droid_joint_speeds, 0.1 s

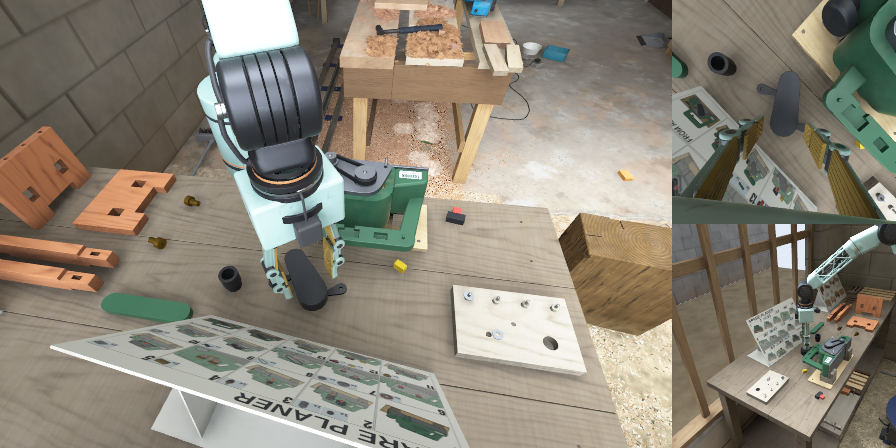R joints 62 40 91 0 49 -8, 418 -738 82, 0 0 -100, 81 59 0, 77. Torso joints 18. Camera 535 -1018 582, -13 62 -77, 99 16 -4

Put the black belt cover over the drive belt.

[0.00, 0.00, 0.03, 0.00, -0.04, 0.00, 0.56, 0.000]
